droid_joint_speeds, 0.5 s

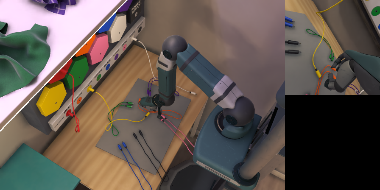R joints 10 64 122 -43 -21, 484 -74 88, -1 -22 -98, 99 11 -3, 11, tips 17 28 106, 18 64 107, 6 44 74. Torso joints 836. Base. Camera 95 681 1493, 27 -48 -83, -86 -51 1

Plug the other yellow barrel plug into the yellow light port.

[0.05, 0.28, -0.20, -0.11, 0.13, 0.90, 0.000, -0.003, 0.003, 0.000, 0.008, 0.004, 0.001, 0.000, 0.002, 0.000, 0.000, 0.000, 0.000]
